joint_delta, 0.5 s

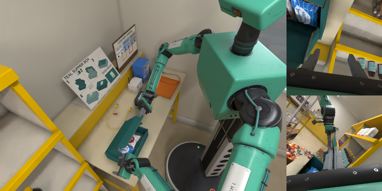R joints 38 50 -87 102 31 36 140, 475 -70 1109, 32 94 14, 52 -29 80, 2. L joints 61 52 -96 106 23 -35 66, 617 198 1050, 62 -33 -71, 38 92 -9, 70. Torso joints 913. Base. Camera 446 530 1931, 0 -69 -73, -100 7 -6

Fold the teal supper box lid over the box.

R470492524494422461333498 L464530561542550446651500 T501 B500500500
